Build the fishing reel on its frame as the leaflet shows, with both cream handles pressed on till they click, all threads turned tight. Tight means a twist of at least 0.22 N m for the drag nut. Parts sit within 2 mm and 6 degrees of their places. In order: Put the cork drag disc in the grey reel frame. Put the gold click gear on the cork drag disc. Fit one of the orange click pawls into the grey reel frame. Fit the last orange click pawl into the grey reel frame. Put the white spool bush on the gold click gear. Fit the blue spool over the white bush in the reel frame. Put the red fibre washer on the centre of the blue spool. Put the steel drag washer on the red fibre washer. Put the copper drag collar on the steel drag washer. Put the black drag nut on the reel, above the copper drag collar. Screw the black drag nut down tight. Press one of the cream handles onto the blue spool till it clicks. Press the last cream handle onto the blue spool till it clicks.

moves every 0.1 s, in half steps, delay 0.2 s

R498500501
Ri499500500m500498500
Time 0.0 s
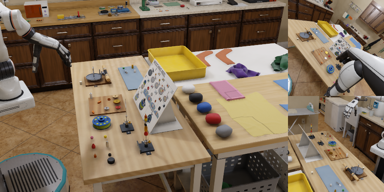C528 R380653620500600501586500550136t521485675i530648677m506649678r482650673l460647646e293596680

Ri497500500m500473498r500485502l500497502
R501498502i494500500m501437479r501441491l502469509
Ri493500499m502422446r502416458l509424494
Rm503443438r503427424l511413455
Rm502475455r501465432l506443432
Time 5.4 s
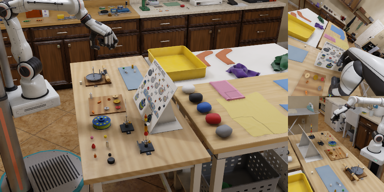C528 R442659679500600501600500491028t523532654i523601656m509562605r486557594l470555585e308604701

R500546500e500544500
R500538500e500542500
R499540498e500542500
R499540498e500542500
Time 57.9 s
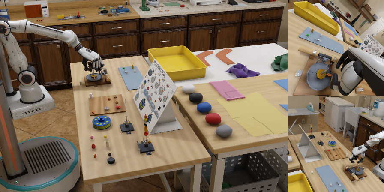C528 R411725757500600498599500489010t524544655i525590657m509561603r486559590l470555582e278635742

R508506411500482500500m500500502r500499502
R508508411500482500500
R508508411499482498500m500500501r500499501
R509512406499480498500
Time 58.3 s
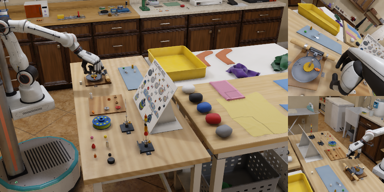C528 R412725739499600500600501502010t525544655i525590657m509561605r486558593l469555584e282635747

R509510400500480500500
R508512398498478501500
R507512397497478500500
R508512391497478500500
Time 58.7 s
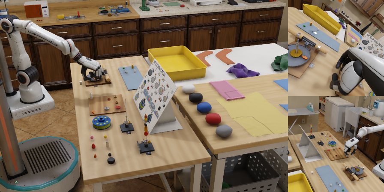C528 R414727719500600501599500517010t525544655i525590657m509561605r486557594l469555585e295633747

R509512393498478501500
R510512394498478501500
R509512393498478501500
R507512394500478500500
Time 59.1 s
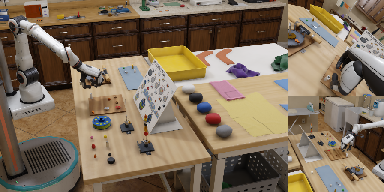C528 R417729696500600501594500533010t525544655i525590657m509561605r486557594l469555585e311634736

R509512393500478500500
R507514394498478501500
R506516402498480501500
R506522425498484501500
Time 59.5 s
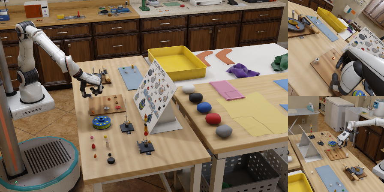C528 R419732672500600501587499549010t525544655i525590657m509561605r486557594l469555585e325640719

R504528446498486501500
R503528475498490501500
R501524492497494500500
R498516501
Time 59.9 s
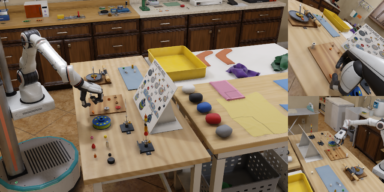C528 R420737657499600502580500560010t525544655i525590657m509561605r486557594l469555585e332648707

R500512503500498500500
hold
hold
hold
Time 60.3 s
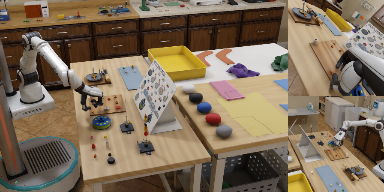C528 R420741657499600501579500562010t525544655i525590657m509561605r486557594l469555585e333649706

R498498501
hold
hold
R498512504499500498500
R498526504
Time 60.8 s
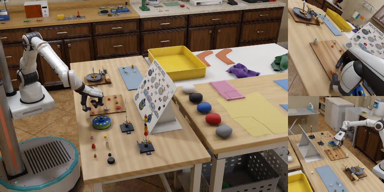C528 R420741656499600501579500562010t525544655i525590657m509561605r486557594l469555585e333648706

R497528502
R498522501
R500512503
R500508503
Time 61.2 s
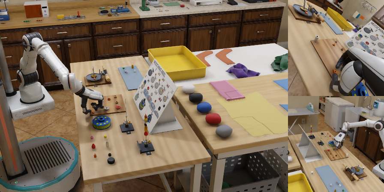C528 R420747657500600501579500562010t525544655i525590657m509561605r486557594l469555585e334649705

R498504501
hold
hold
R498502501498498501500
R498500501t500502500i500497500
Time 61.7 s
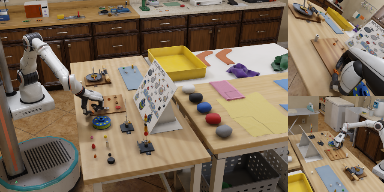C528 R420748657500600501579499562010t525544655i525589656m509561605r486557594l469555585e334649705

Rt500505500i501495500
hold
Ri501495500
Rt500502500i500495500
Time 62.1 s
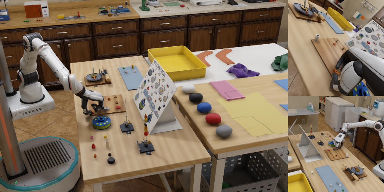C528 R420747657500600500578500562004t525548655i526586656m509561605r486557594l469555585e334649705

Rt500502500
Rt500503500i500495500
Rt500504500i501495501
Rt500504500
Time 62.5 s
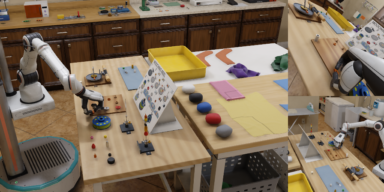C528 R420747657500600500578500562000t525550655i526582656m509561605r486557594l469555585e334649705

Rt500501499i500499499m500500499
Rt500501498i500498498m500500496r500501496l501501497
Rt500503498i500496498m500499495r500500496l501501496
Rm500500495r500500496
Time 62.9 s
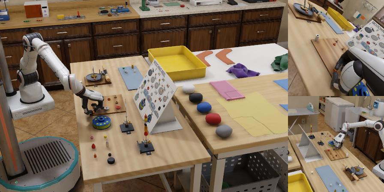C528 R420747657500600500578500562000t524551655i526581656m509562604r486557593l469555584e334649705

R498498501m500500496r500500496l501501496
hold
R498498501m500501497r500501497l500501497
R498490501
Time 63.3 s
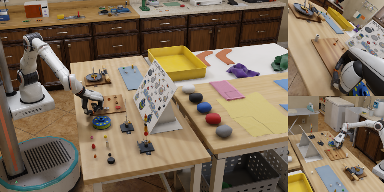C528 R420747657500600500578500562000t524552655i526580657m509562598r486558587l470557579e334649705

R498478501500502500500m500501498r499501498
R500458503500514500500
R500442503500528500500
R500420503500542500500
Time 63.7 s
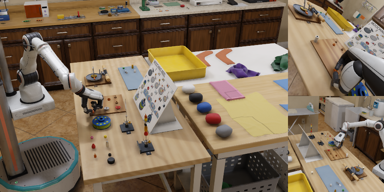C528 R420743657499600501581500559000t524551655i526580657m509563596r486558585l469557577e332648707

R498406504499552498500
R498398514499556498500
R496402528499556498500
R495422549498556501500
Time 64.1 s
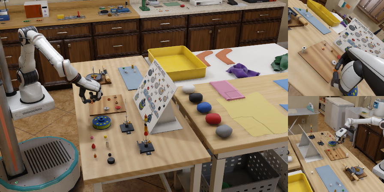C528 R420724658500600501597500526000t524551655i526580657m509563596r486558585l469557577e322639719

R492446569498554501500
R491470577499548498500
R491488577499542498500
R490498576500540500500
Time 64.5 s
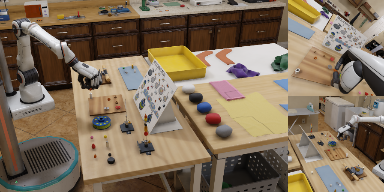C528 R418712670500600501599500486000t524551655i526580657m509563596r485558585l469557577e308633737

R491500574501538502500
R493498570501538502500
R492498566498536501500
R492500566500536500500
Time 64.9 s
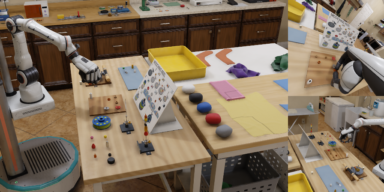C528 R416712686500600501591501458000t524551655i526580657m509563596r485558585l469557577e296633746

R492500569501538502500
R492500569501538502500
R494500578501542502500
R491500584501546502500
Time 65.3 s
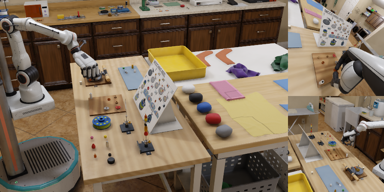C528 R415712701500600500575500434000t524551655i526580657m509563596r485558585l469557577e288633748

R490500593501552502500
R489500598501556502500
R490502603502558503500
R490502603504558505500
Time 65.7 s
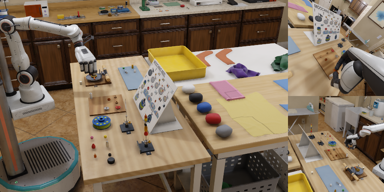C528 R412712720501600499545498411000t524551655i526580657m509563596r485558585l469557577e290633744

R489502604504558505500
R488504607504558505500
R488504607504558505500
R487504608505558504500
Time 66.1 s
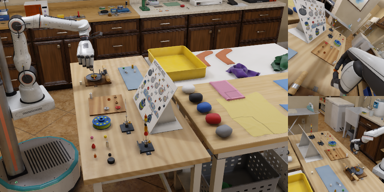C528 R410711741502600498504498400000t524551655i526580657m509563596r485558585l469557577e305633746

R487504608505558504500
R487504602506558505500
R488514600506558505500
R489532591505556504500
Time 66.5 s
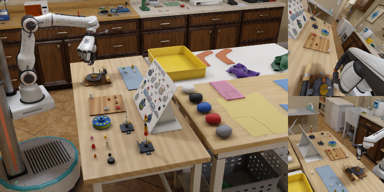C528 R407711764501600498461498408000t524551655i526580657m509563596r485558585l469557577e322636755

R492554572505556504500
R495574544505554504500
R497578520507548502500
R498564507506538501500
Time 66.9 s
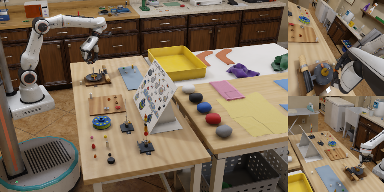C528 R406722779500600497427498431000t524551655i526580657m509563596r485558585l469557577e335642762

R496548501506526501500
R497534500
R499522498
R500516500503502500500
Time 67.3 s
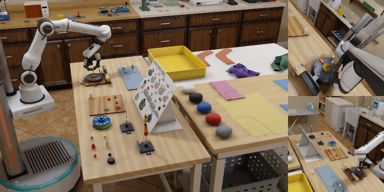C528 R405733780499600499415499447000t524551655i526580657m509563596r485558585l469557577e340644762

R499508498
hold
hold
hold
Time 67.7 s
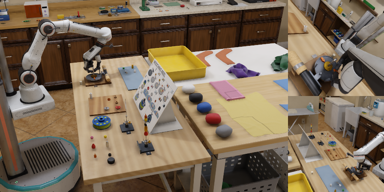C528 R405736780499600500415499447000t524551655i526580657m509563596r485558585l469557577e340644762

hold
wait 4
R498506497500498497500
R498514497501498494500
R496514498501498494500
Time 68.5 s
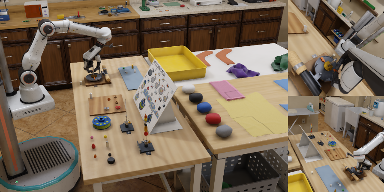C528 R405736780500600500415500447000t524551655i526580657m509563596r485558585l469557577e340644762

R494510499
R496508498
R499506498
R499508498
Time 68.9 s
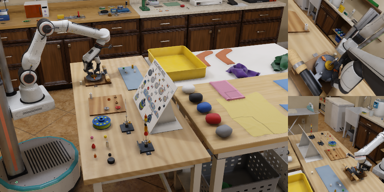C528 R405739780502600500416502446000t524551655i526580657m509563596r485558585l469557577e339643762

R499508498
R499506498
R499504498
hold
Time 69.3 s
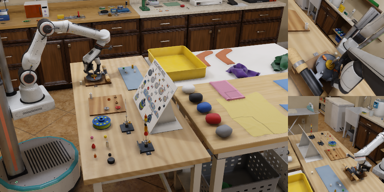C528 R405741780502600500416502446000t524552654i526580657m509563596r485558585l469557577e339644762

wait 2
Rt501501500i500498499
Rt501500500i500499500
Rt500499500i500501500
Rt500498500i500502500
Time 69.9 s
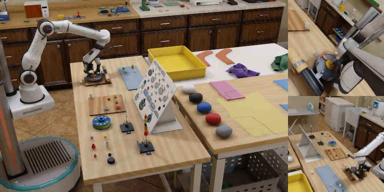C528 R405741780502600500416502446000t524552654i526580657m509563596r485558585l469557577e339644762

Rt500497500i500503500
Rt500496500i500503500
Rt500494501i499507500m500500503r500500503l500500502
Rt500493501i498507500m500498505r500499506l501498504
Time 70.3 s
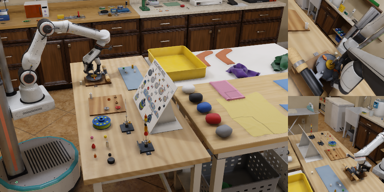C528 R405741780502600500416502446001t524550653i526582657m509563596r485558585l469557577e339644762

Rt500494502i498507500m500499507r500499507l501498504
Rt500495502m500499505r500499504l501498504
Rt500499501m500500503r500500503l500500503
Rm500501503
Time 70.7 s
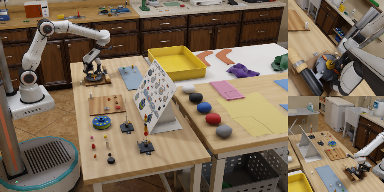C528 R405741780502600500416502446009t524545654i525588656m509561602r486557591l470555581e339644762

Rt500502500i500501500l501501502
Rt500504499i500498499m500501499r500500499l501501499
Rm500500495r500500496l501501497
R497486500
R497458500t500501500i500499500m500500495r500500496l500500496
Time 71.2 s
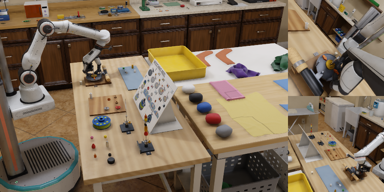C528 R405741780502600500416502446008t525547654i525589656m509562604r486557593l470556583e339644762

R498434497m500500498l500500498
R498422491500498500500t500497501i500502501m500500502r500500501l501500501
R499424473t500494501i500503501m500499505r500500503l500500502
R503434448497498500500t500494501m500499505l500500502
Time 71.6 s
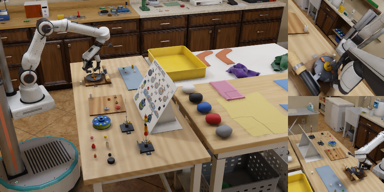C528 R405731780502600501416502446005t525548654i525588655m509562599r486557588l469556579e336642761

R505442424497496500500m500500504r500500503l500500503
R504450409496496501500r500500503
R505458398496496501500
R506468395496496501500l501499501
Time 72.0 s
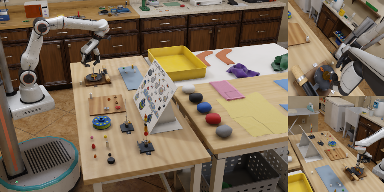C528 R406717768503600500418502443012t525542655i525591656m509561604r486557592l469556583e332639755

R505478394496496501500
R505488391494496499500
R505500391494496499500
R505510391494496499500
